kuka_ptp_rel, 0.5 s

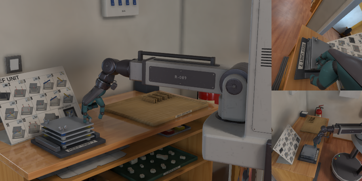R joints 1 92 40 14 -66 -44, 654 37 117, -6 -19 -98, 78 61 -16, 39, tips 15 27 122, 22 93 122, 6 69 123, -9 31 78, -19 32 70. Torso joints 684. Base. Camera -170 1301 627, 43 -87 -25, -90 -44 -1

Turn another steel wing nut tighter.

PTP_REL {A1 -4.05, A2 0.00, A3 -12.3, A4 -13.31, A5 2.28, A6 43.07}
GRIP(36.0)
SET_index({index_x -2.9, index_y -9.0, index_z 1.6})
